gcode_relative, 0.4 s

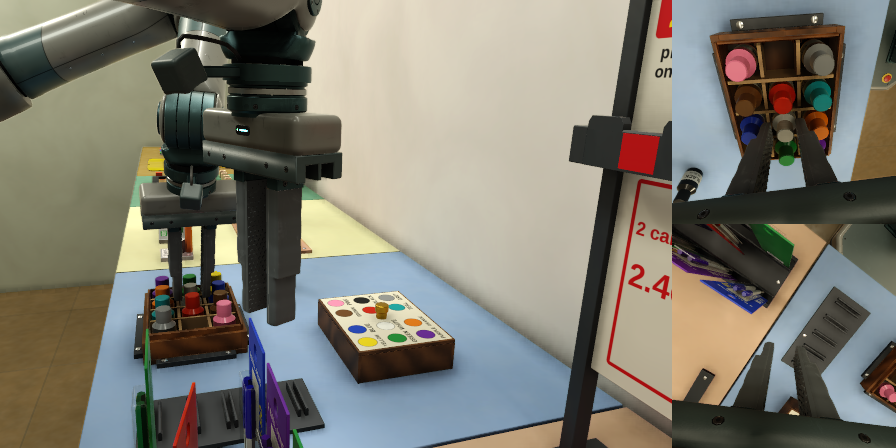R 525 -271 168, 0 0 -100, -50 87 0, 26. L 449 52 60, -4 26 -97, -99 -16 0, 29. Base. Camera 476 -702 353, 24 94 -25, 97 -24 3

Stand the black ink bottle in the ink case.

T2 G91 G1 X22.6 Y20.2 Z34.0 A-2.3 B-0.6 C-5.5 S25.7
